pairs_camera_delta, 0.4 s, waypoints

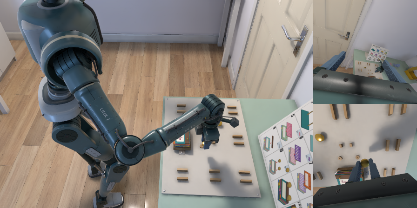R 186 147 1015, 2 68 73, 11 73 -68, 23. L 15 -542 991, 87 50 1, -28 50 -82, 110. Base. Camera 915, -1 -68 -73

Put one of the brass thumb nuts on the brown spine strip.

R: position x=-61 y=-37 z=+10 rotation rx=+0.3 ry=-10.7 rz=-11.1 grip=-5 | L: position x=+0 y=+0 z=+0 | base forward=+0 left=+0 turn_left=+0.0
